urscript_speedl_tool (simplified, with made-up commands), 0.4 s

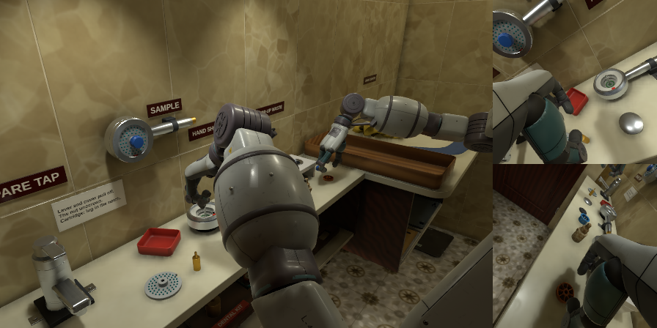R 301 508 1122, -7 99 8, -74 0 -68, 29, tips 24 24 133, 24 93 135, 8 54 93. L -92 396 650, 0 100 -1, 81 -1 -59, 19, tips 24 -30 133, 25 -86 136, 8 -54 93. Camera 1348, -1 39 92, 100 2 0

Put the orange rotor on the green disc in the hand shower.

right: speedl(in_tool([0.001, 0.001, 0.054, 0.00, 0.00, 0.00]), a=5)
right: rq_move(191)
right: set_thumb([0.000, 0.000, 0.000])
right: set_index([0.000, 0.000, 0.000])
right: set_middle([0.000, 0.000, 0.000])
left: speedl(in_tool([0.000, 0.000, 0.000, 0.00, 0.00, 0.00]), a=5)
left: rq_move(214)
left: set_thumb([0.000, 0.000, 0.000])
left: set_index([0.000, 0.000, 0.000])
left: set_middle([0.000, 0.000, 0.000])
